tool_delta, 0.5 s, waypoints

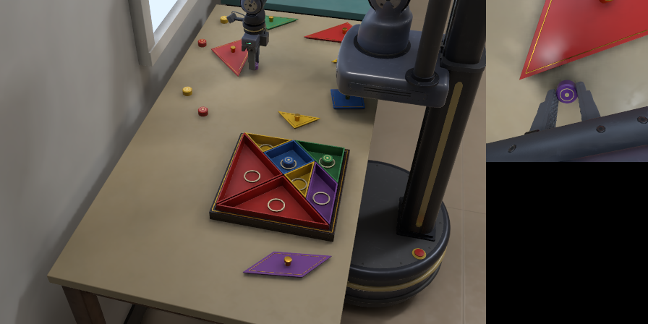R 16 1047 1582, 0 100 0, 31 0 95, 29. Base. Camera 1075, -1 68 73, 100 2 0

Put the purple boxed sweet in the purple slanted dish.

R460438440500500500498
